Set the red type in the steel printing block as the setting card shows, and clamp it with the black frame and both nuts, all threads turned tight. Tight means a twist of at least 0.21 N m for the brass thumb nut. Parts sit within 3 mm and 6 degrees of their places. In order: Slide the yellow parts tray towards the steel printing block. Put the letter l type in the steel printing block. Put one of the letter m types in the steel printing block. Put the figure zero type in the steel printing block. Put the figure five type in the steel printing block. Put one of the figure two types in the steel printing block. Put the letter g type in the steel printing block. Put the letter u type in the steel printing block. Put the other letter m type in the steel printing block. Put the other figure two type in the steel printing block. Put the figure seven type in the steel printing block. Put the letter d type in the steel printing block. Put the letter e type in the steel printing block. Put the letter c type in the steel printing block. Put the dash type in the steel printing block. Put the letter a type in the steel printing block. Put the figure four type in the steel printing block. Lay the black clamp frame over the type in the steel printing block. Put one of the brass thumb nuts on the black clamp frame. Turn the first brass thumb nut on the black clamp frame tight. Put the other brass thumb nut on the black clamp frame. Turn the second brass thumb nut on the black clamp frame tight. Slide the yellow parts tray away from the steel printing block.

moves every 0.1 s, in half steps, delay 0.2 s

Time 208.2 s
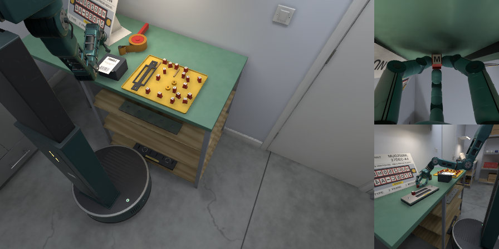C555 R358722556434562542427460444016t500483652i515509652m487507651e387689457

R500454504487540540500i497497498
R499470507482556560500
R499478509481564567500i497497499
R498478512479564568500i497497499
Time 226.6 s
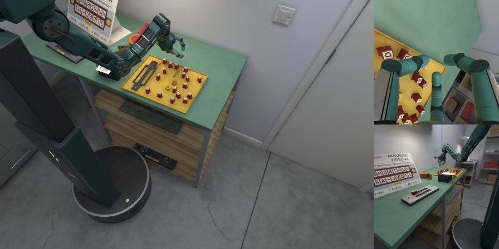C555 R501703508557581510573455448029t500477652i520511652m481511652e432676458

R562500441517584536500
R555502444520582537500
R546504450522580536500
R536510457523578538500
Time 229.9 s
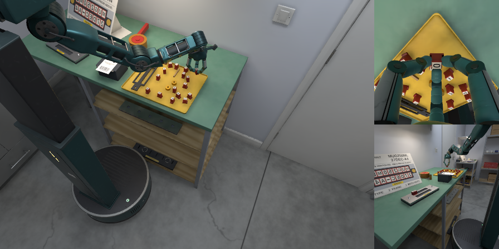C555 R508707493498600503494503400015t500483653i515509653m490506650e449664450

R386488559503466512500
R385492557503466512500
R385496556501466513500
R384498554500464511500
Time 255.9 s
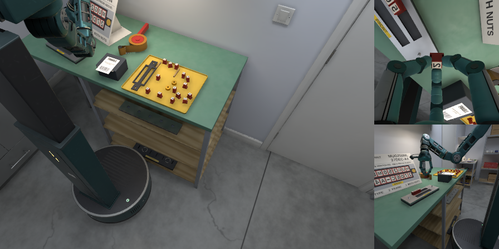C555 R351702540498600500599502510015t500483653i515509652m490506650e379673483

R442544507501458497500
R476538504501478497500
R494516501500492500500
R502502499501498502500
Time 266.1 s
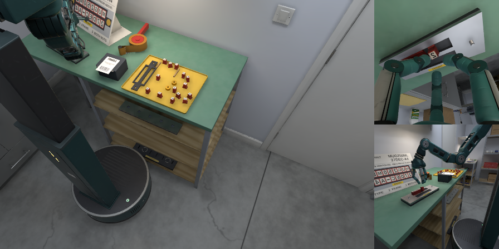C555 R339713543477596483497482402026t500479653i518510653m482511653e372677477

R496526495
R494522496
R497512497
hold
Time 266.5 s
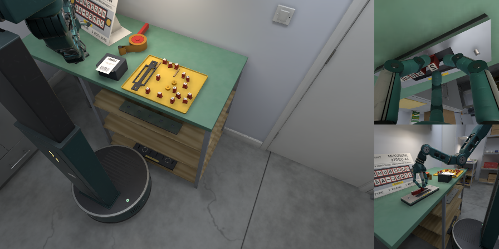C555 R338719543476596484496482402026t500479653i518510653m481511653e372678475

hold
Rt500504500i497498500m503498500
Rt500506500i495497500m505497500
Rt500506500
Rt500501499i495497499m501499499
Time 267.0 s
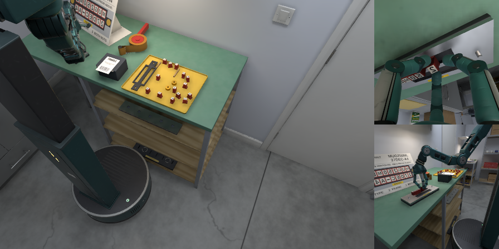C555 R338720543476596484496482402021t500482653i516509653m483510653e372678474

Rt500504498i496498498m506497497
R500500500t500505497i496498497m507496496
Rt500506498
R501492502502500499500
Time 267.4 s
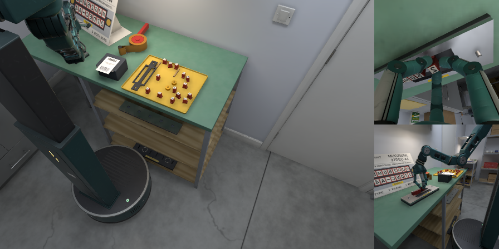C555 R338720543476596484496482402015t500483653i511506651m484509653e372678474

R503482501503500497500
R500472500512500482500
R495464498521502467500
R486462493521504467500
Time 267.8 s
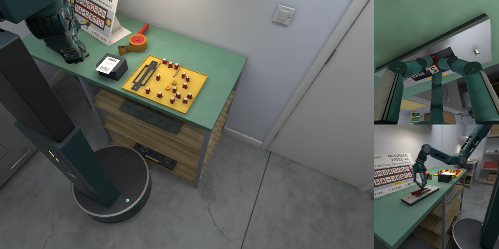C555 R339715543486598490494489401014t500483653i509505650m484509653e371678474

R481466491516504476500
R487480495508502488500
R497494497
hold
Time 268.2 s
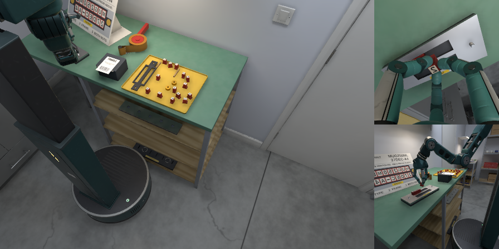C555 R336709542500600500491500400014t500483653i509505650m484509653e364678471

hold
R491506508497498499500
R484514513496496500500
R487516510
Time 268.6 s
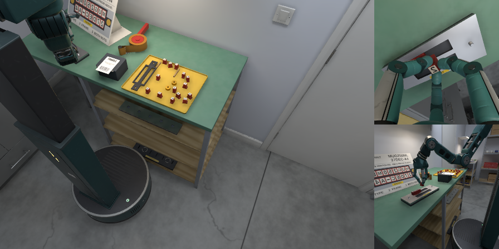C555 R336710543500600499492500400014t500483653i509505650m484509653e364677472

R496514506
R499514503
R500514500
hold
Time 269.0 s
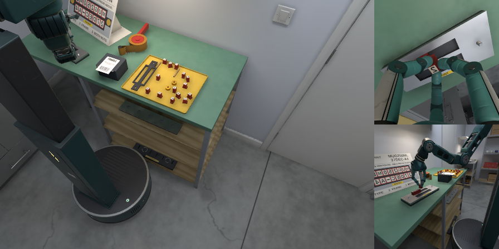C555 R334714544500600498493498400014t500483653i509505650m484509653e363676473

hold
hold
R502514499
R502526499
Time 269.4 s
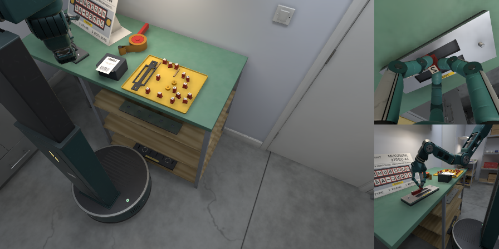C555 R334714544500600498493498400014t500483653i509505650m484509653e363677473

R500526500
R500518500
R498510501
R496506502
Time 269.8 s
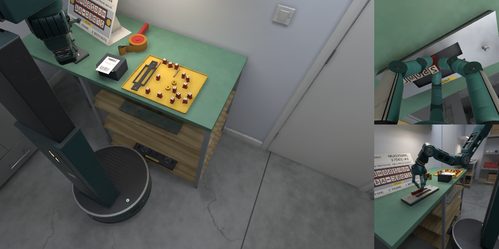C555 R334720544500600498493498400014t500483653i509505650m484509653e364678472

hold
hold
hold
Rt500503499m503498499
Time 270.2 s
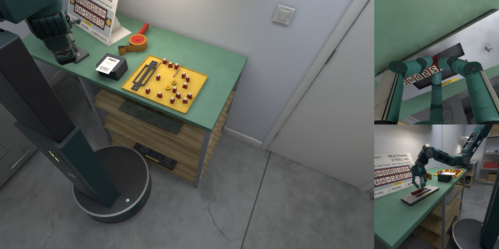C555 R334720544500600498493498400014t500483653i509505650m484509653e364677472

R499500498t500501500m501500500
Rt500499500i501501500m499500500
Rt500498500i502501500m499501500
Rt500498499i503502500m498501499
Rt500497499i503502500m497502499
Rt500498500m498501500
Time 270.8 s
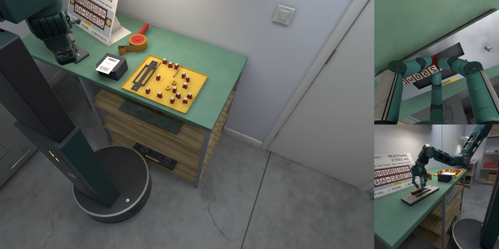C555 R334720544500600498493498400018t500481653i511506650m483510653e364678472

Rt500498500i503502501m500500501
R500498500t500498500i505503502m499500500
R500488500i505503502
R500478500i504502502
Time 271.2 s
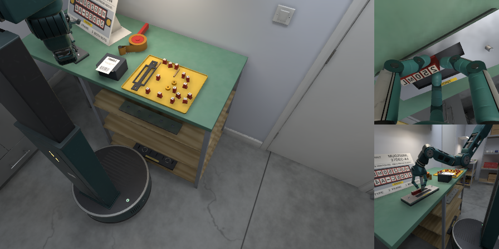C555 R333720544500600498493498400024t500478653i515509651m481511653e364678472

R500466500i503502501
R500456500
R500452500
R500458500
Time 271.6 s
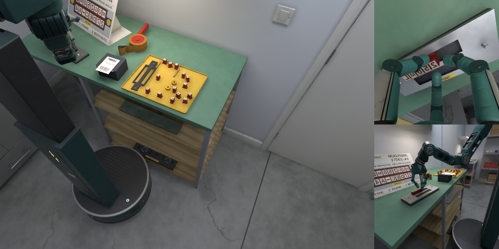C555 R333714544500600498493498400029t500477653i519511652m480511652e363676473

R500476500
hold
hold
hold
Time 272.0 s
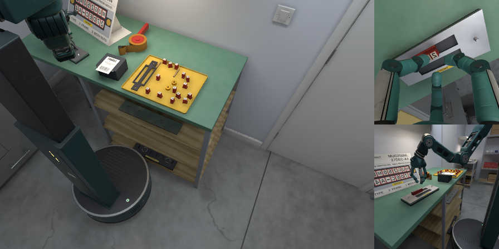C555 R333707544500600498493498400029t500477653i520511652m480511652e362675474

R500496500
R500484500e500484500
R500468500e500466500
R500454500e500456500
R502448499e499454503
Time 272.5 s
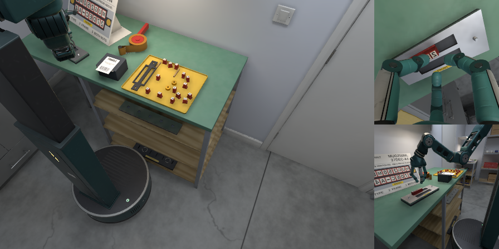C555 R333705544500600498493498400029t500477653i520511652m480511652e362671475

R500448500e499456503
R500458500e498458501
R500462500e500460500
R500466500e502462499
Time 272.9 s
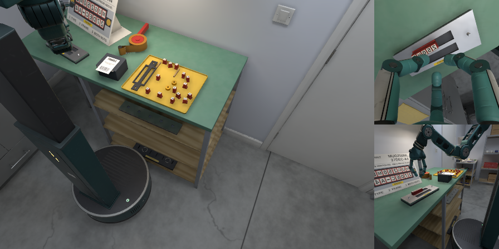C555 R333693544500600498493498400029t500477653i520511652m480511652e362662475

R500476500e503466497
R502490499
hold
R500500500
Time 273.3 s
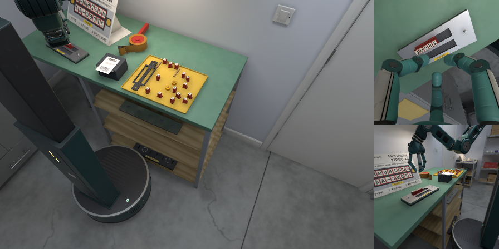C555 R333687544500600498493498400029t500477653i520511652m480511652e362655474

hold
hold
R529502487497508499500
R564508473495520498500
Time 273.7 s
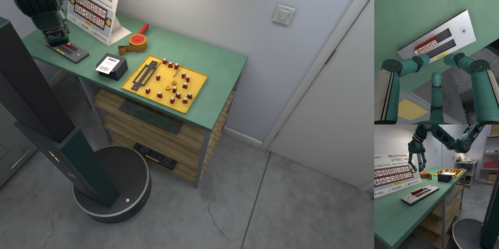C555 R333688544500600498493498400029t500477653i520511652m480511652e362655475

R591512459492530497500
R608512452492536497500
R615512449492542497500
R614512447491544495500
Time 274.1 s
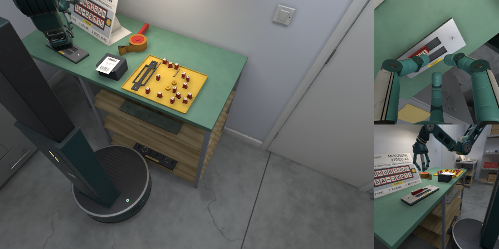C555 R348689538501600494476495403029t500477653i520511652m480511652e370661469

R614510445493544494500
R613510443494546496500
R612510441494548496500
R613508439496548495500
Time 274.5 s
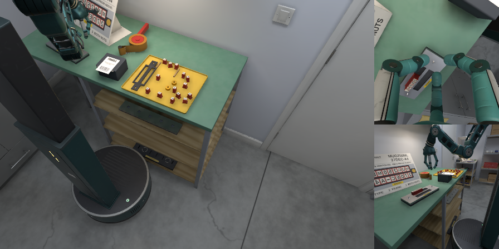C555 R377692524500599489442491419029t500477653i520511652m480511652e380667461

R612508437498550494500
R610508436498552494500
R610506436498554494500
R609506434499556494500
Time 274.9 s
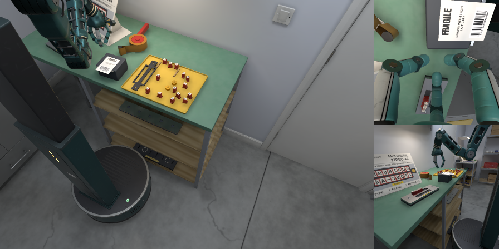C555 R401694510498599488416491447029t500477653i520511652m480511652e388670452

R607506430499556492500
R607508429499558492500
R605506429501560491500
R604506428502560488500
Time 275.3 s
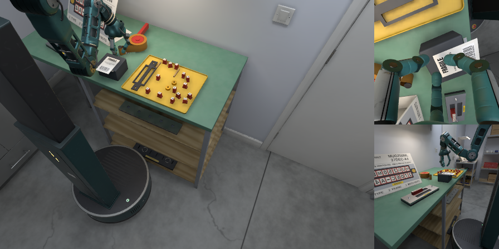C555 R424695495496599489401495487029t500477653i520511652m480511652e394672445

R602508424502562488500
R602510422502562490500
R601512420502564490500
R599518421504566490500
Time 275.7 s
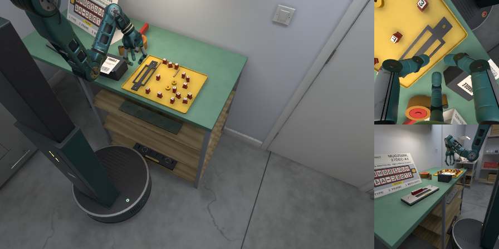C555 R444697481498600492404500528029t500477653i520511652m480511652e398672442

R595528423505568491500
R584538427507566495500
R559546449506550498500
R530548474504530498500
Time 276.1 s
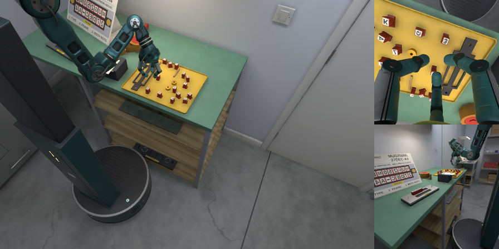C555 R467703462500600498434501575029t500477653i520511652m480511652e406671440

R511532491502514499500
hold
hold
hold
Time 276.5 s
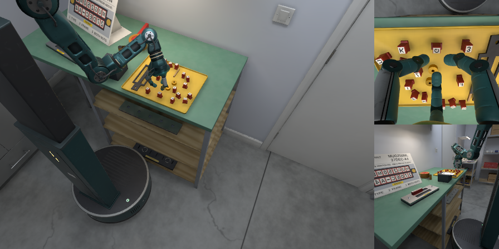C555 R471710459500600500445500584029t500477653i520511652m480511652e408671440

R499522498
R497542499
R497544499
R497538499
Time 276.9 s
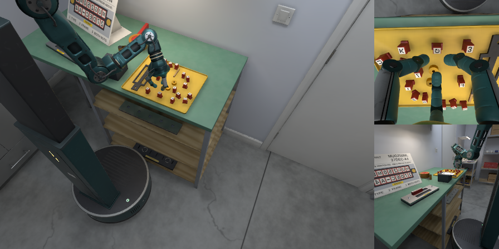C555 R471714458500600500445500584029t500477653i520511652m480511652e406671439

R499532498
R500526500
R500516500
hold
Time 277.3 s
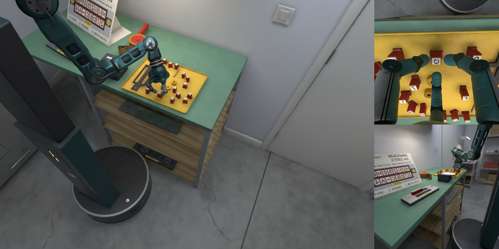C555 R470721458500600500445500584029t500477653i520511652m480511652e405672438

hold
hold
Rt500506500i495497500m504497500
Ri491495500m509495500
Rt500506500i496498500
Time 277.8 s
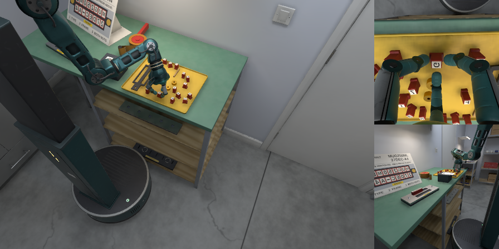C555 R470722458500600500445500584027t500479653i519511652m481511652e405672438

Rt500501500i500500499m505497500
Rt500503498i496498498m501499499
Rt500505498i492496497m503498498
R500492500t500505498
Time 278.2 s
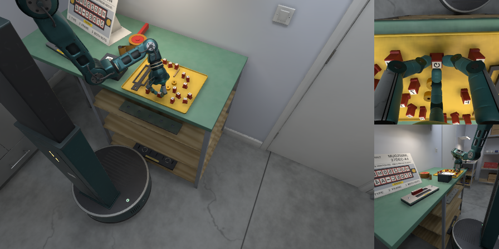C555 R470722458500600500445500584017t500482653i516509653m488507652e405672438

R500478500
R499458503503504497500
R496442510509510492500
R479442533527520486500
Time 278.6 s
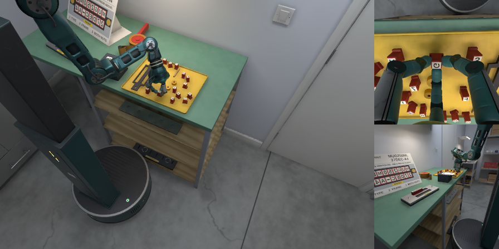C555 R470716459502600502447500585014t500482653i515509653m491505651e405672438

R458454566546532480500
R442466588555534481500
R433476598554526488500
R429482600549520499500
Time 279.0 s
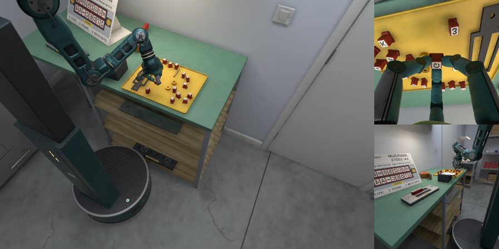C555 R461706475519593532465476590014t500482653i515509653m491505651e397673434

R427484599546516506500
R423488596542514512500
R419490591539512516500
R414490589535512522500
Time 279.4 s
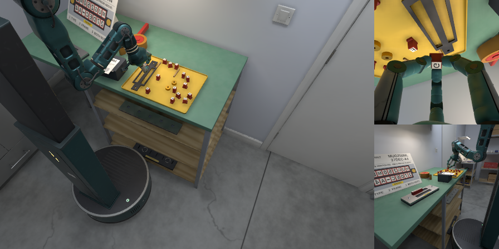C555 R444702497521579558478446581014t500482653i515509653m491505651e391674431

R408492585531514526500
R404496582526514530500
R403500578521514534500
R399500574514516538500
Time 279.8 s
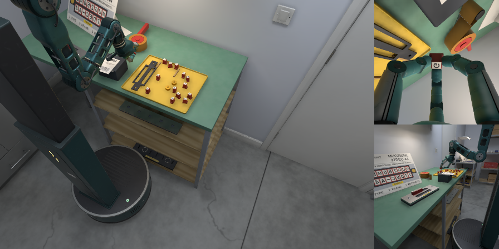C555 R424700515515568572499428569014t500482653i515509653m491505651e390674430

R394502567508518540500
R390504562502518540500
R387506557495518539500
R383506552488520538500
